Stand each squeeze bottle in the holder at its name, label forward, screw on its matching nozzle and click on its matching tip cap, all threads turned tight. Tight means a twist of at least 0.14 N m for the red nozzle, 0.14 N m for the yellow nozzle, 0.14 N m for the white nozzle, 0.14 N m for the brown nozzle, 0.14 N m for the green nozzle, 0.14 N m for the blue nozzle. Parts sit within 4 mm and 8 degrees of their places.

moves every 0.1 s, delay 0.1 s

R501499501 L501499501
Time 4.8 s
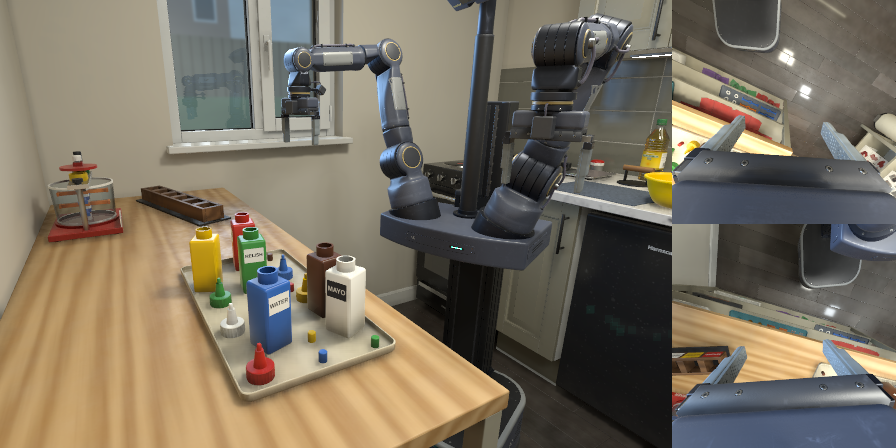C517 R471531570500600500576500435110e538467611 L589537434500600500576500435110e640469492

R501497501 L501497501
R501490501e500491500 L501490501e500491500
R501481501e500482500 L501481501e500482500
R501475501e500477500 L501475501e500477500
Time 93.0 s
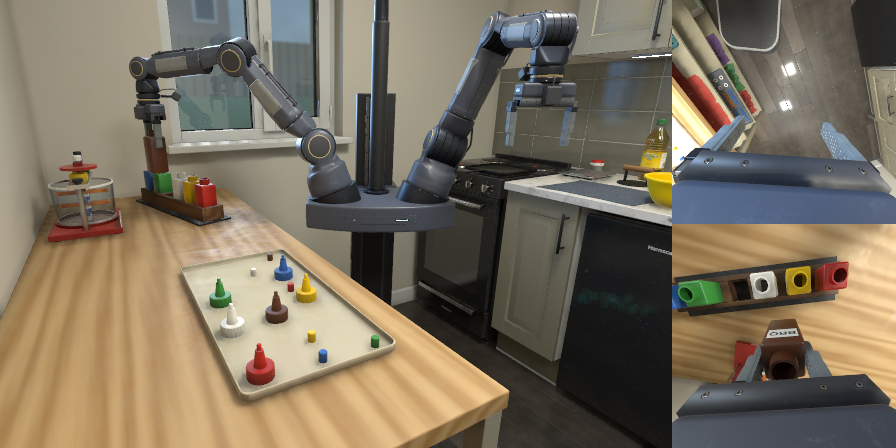C517 R352536594500600500571500429052e427471572 L609524484500600500600500498110e612456561

R493505564
R496512556501499501500
R498527541
R500540527
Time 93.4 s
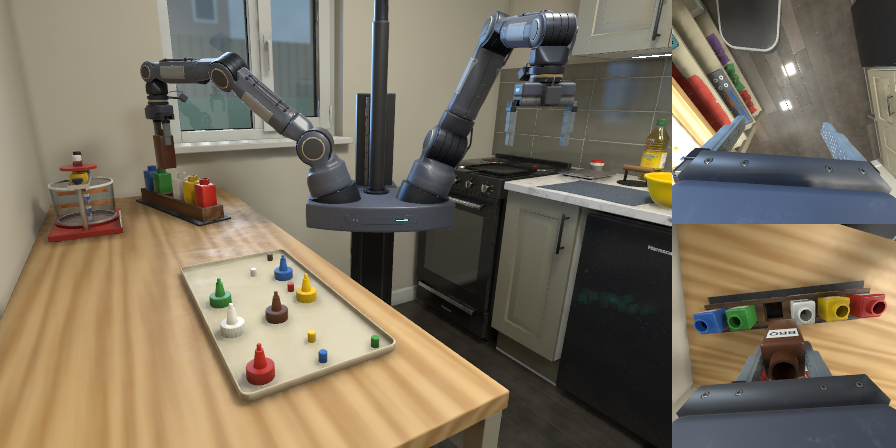C517 R349538620500600500572499430052e418481583 L609524484500600500600500498110e612456561

R500545512500500500500
R501538504
R501527501
R501515500
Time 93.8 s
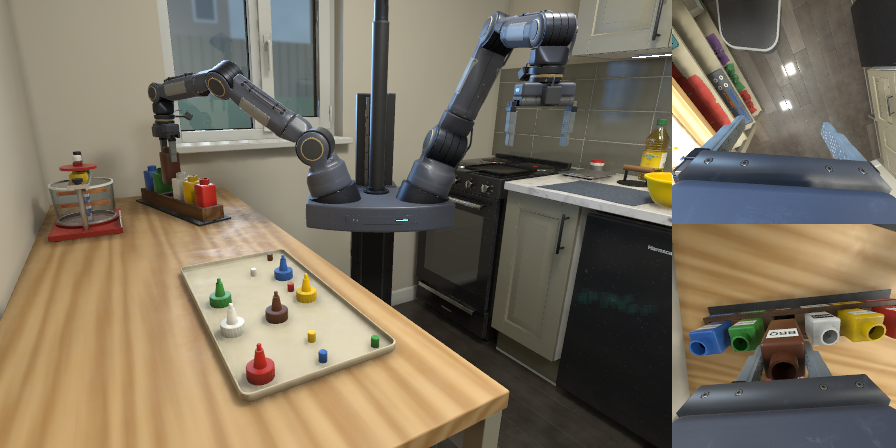C517 R349553627500600500572500431052e414486586 L609524484500600500600500498110e612456561

R501507500
hold
hold
hold
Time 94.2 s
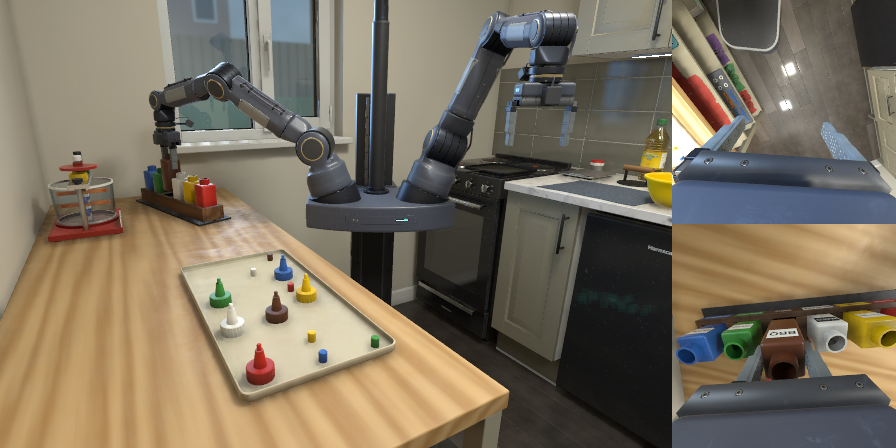C517 R349560627500600500572500431052e413487586 L609524484500600500600500498110e612456561

hold
hold
R503498500
hold
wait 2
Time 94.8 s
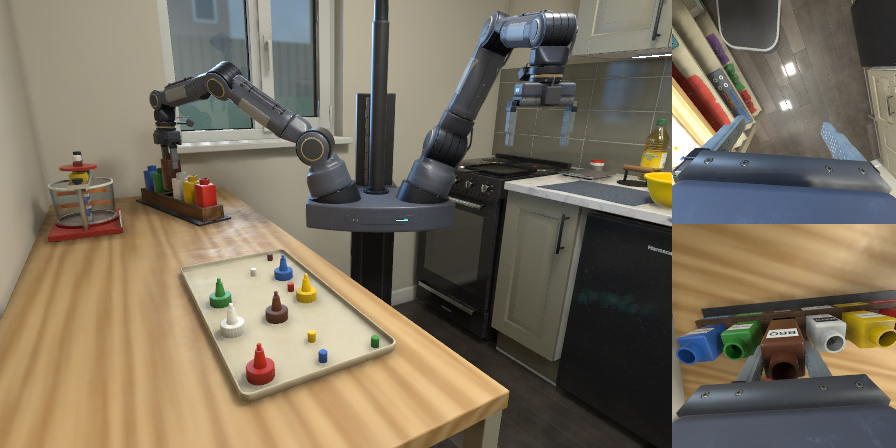C517 R349559627500600500572500431052e414486586 L609524484500600500600500498110e612456561

R499504500
R498510499500499500500
R498516499
R500519500
R501523500
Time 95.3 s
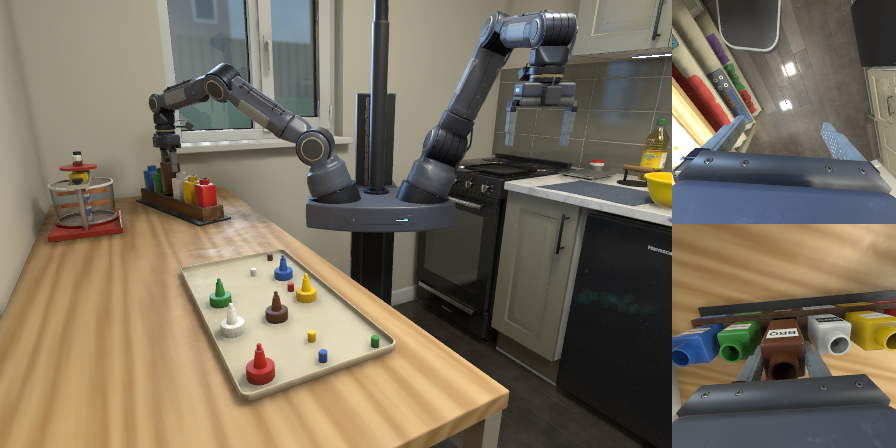C517 R348562627500600500573500431052e413488586 L609524484500600500600500498110e612456561

R502527501
R501521500
R501514500
R501505500
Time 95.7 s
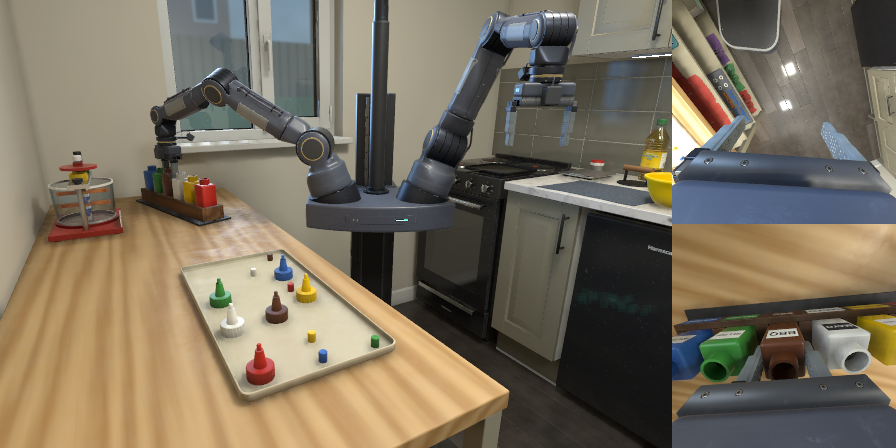C517 R348573627500600500573500431052e411491586 L609524484500600500600500498110e612456561

hold
R501499501
hold
R501499501500500500514
hold
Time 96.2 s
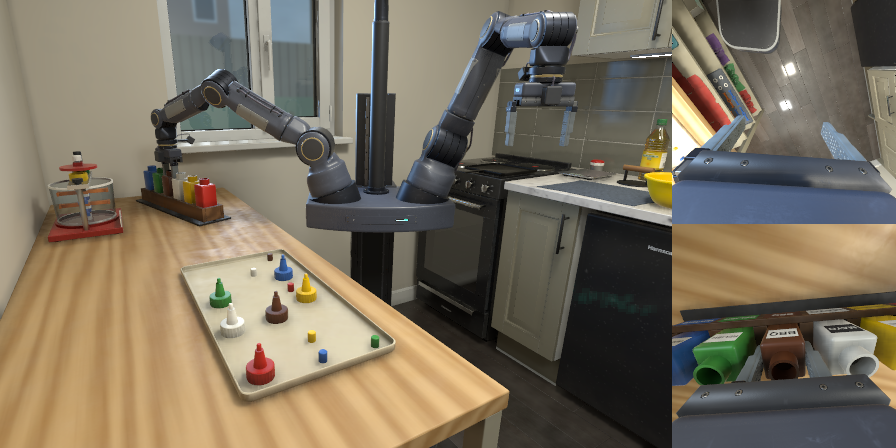C517 R348575627500600500573500431052e410491586 L609524484500600500600500498110e612456561

hold
hold
hold
hold
R501492500
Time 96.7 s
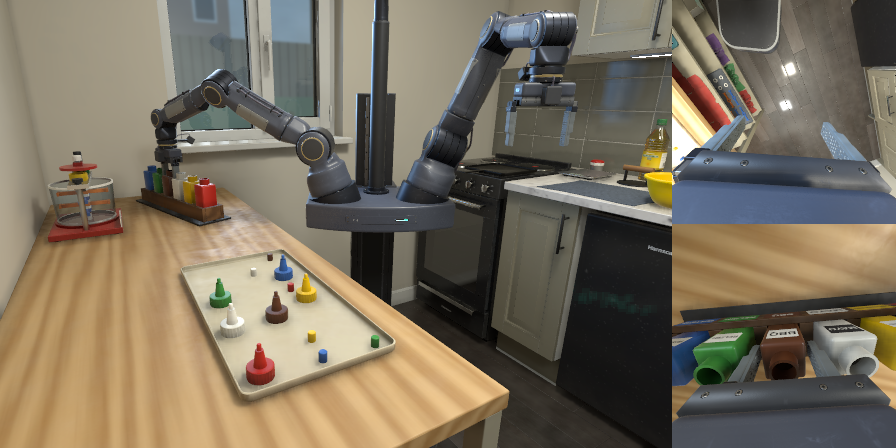C517 R348575627500600500573500431066e410491586 L609524484500600500600500498110e612456561

R501483500
R501469500
R502460498
R504460491
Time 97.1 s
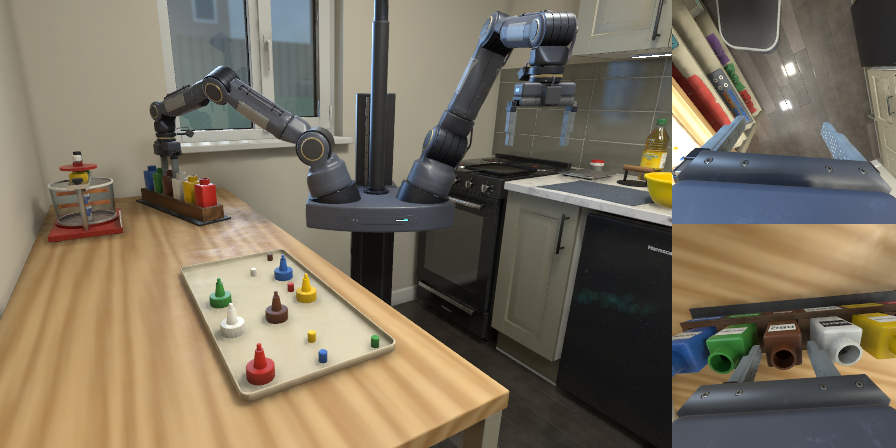C517 R348566627500600500573500431066e412489586 L609524484500600500600500498110e612456561

R507469480500498500500
R513483465499497500500e516477478
R518493452500496500500
R522500442500495500500
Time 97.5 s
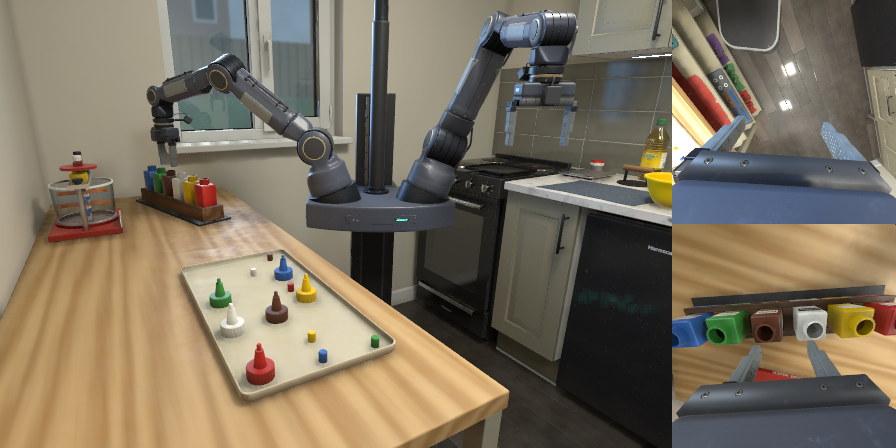C517 R351556619500600500574500433066e417481581 L609524484500600500600500498110e612456561

R524502438500495500500
R526503436500495499500
R527504436500494499500
R527505437499494500500
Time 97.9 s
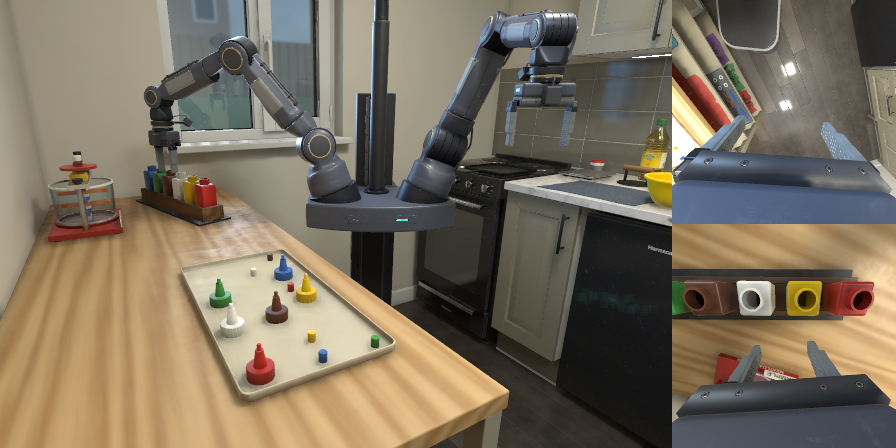C517 R361557590500600500579500439066e429469571 L609524484500600500600500498110e612456561

R529506436499494500500
R530505438500495500500
R530505439500495500500
R531505440500495500500
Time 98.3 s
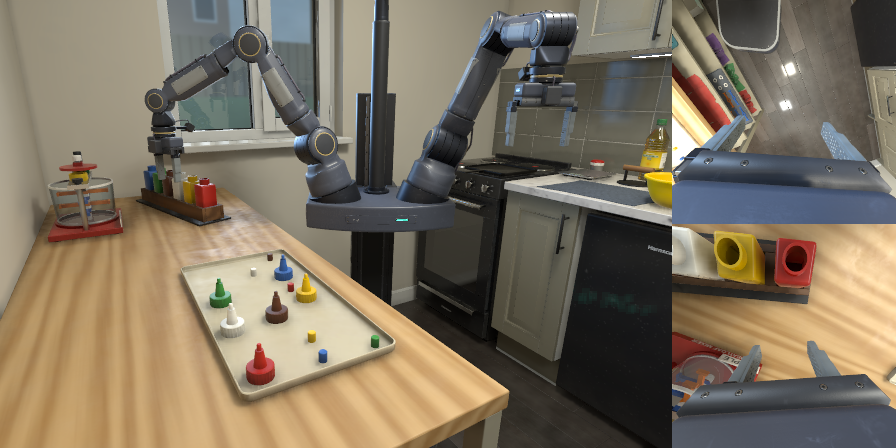C517 R372559564500600500584500445066e439462568 L609524484500600500600500498110e612456561

R533506438499494499500
R534506438499494499500
R534506439500494500500
R535506440500495500500
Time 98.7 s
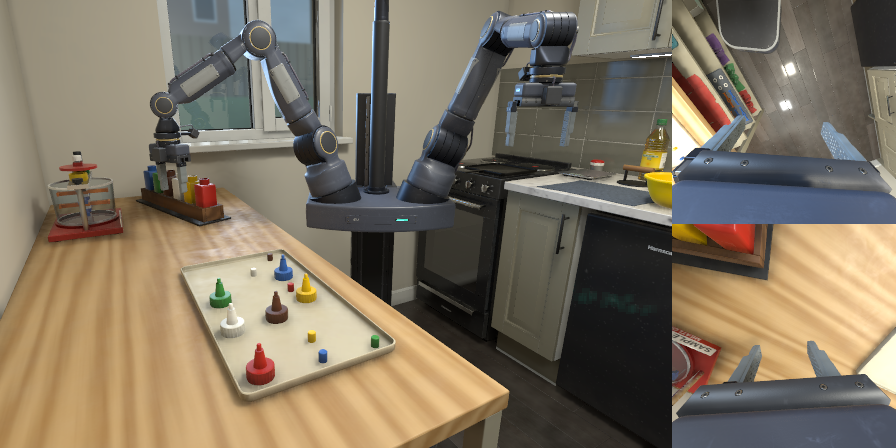C517 R385562538500600500588500452066e443460566 L609524484500600500600500498110e612456561

R535506441499495500500
R536505443499494500500
R538505443500494500500
R539505443500495500500
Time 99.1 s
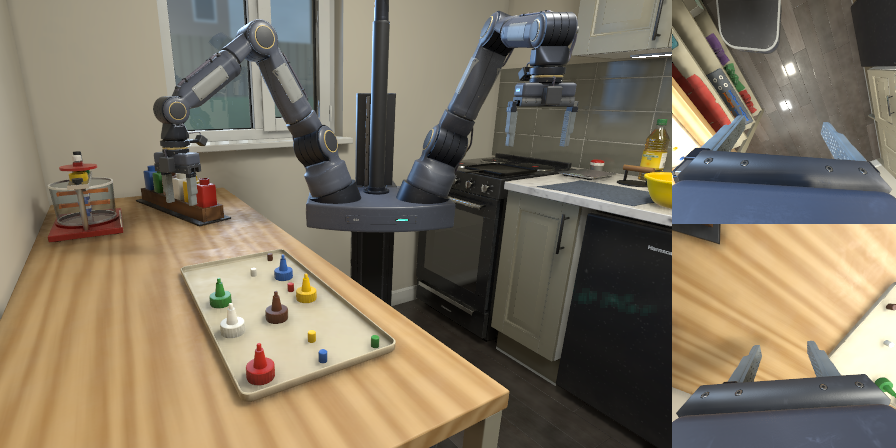C517 R399565513500600500592500460066e444461560 L609524484500600500600500498110e612456561

R540506444500495499500
R541506445499494499500
R541505445499494500500
R542505445499494500500
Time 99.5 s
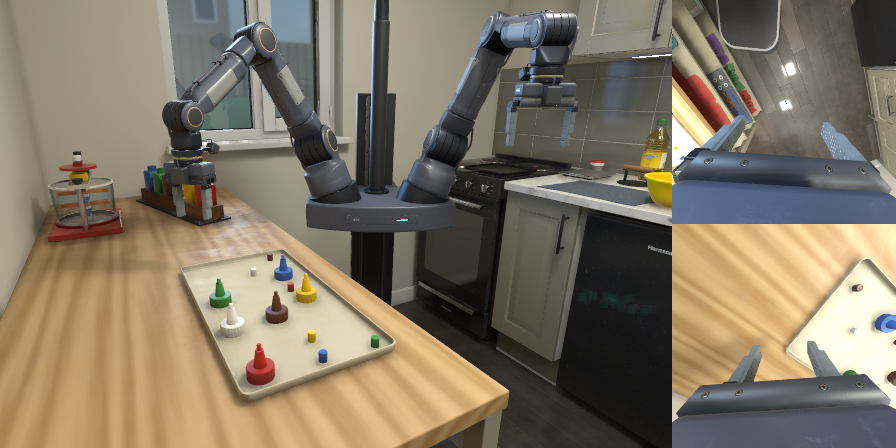C517 R415567489500600500594500467066e446464548 L609524484500600500600500498110e612456561

R543506446500495500500
R543506448500495500500
R545506447499494500500
R546505448499494500500
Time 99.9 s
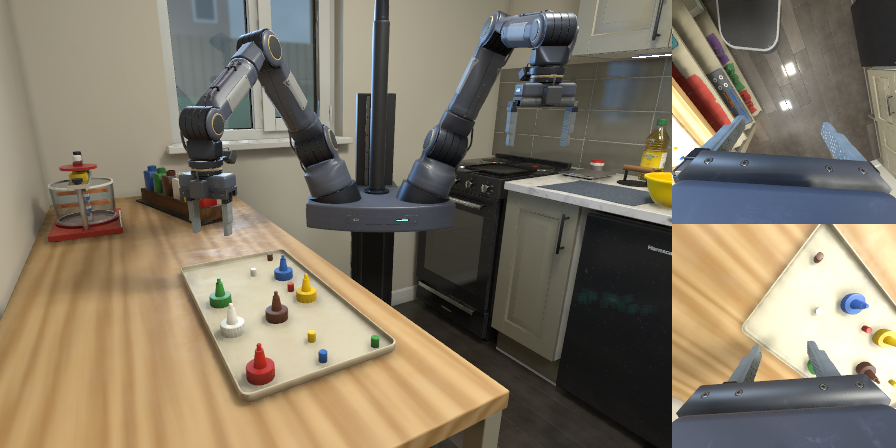C517 R432570466500600501597500474066e450471533 L609524484500600500600500498110e612456561

R546505450499495500500
R549505449499495500500
R548506450500494500500
R545506453500494500500
